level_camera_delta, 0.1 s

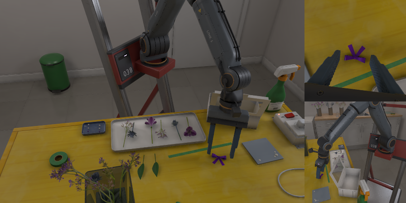R 246 674 583, -6 96 -27, -97 1 25, 68. Camera 707, 0 61 79, 100 0 0

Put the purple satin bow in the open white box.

R499515498500500500500
